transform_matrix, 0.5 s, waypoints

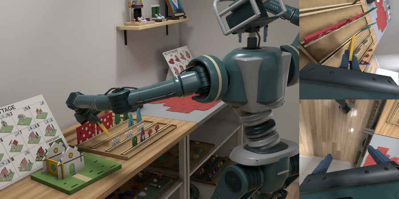R 361 -328 1257, 1 -1 -100, 58 82 0, 110. L 548 449 929, 37 -64 -67, -31 -77 55, 6. Base. Camera -1127 1137 1510, 84 -48 -26, -51 -86 -3
right matrix: -0.818 0.576 0.005 0.361 0.576 0.818 -0.005 -0.328 -0.007 -0.001 -1.000 1.257; gripper: 0.110
left matrix: 0.872 -0.315 0.375 0.548 -0.005 -0.771 -0.637 0.449 0.490 0.554 -0.674 0.929; gripper: 0.006
base: 0.000 0.000 0.000

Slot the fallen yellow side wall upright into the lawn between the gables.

left matrix: 0.918 0.028 0.395 0.555 0.294 -0.716 -0.633 0.435 0.265 0.698 -0.666 0.927; gripper: 0.000
